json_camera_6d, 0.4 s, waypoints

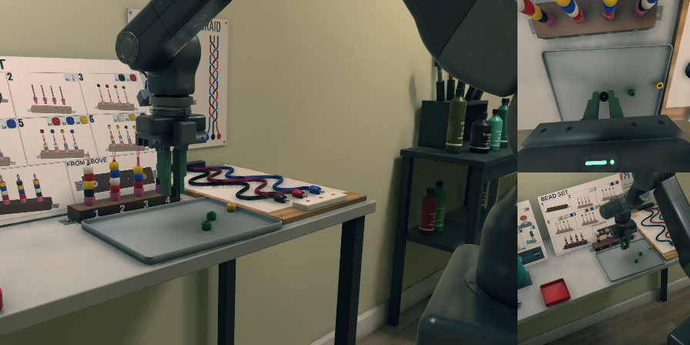R -146 24 854, -3 98 20, 70 -13 71, 16. Camera 272, 3 -98 -20
{"arm": {"position": [-0.146, 0.024, 0.854], "rotation": [-0.718, -0.161, 0.677, 0.696, -0.126, 0.707], "gripper": 0.016}}

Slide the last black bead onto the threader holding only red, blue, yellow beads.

{"arm": {"position": [-0.192, -0.047, 0.903], "rotation": [-0.718, -0.159, 0.678, 0.696, -0.127, 0.707], "gripper": 0.012}}
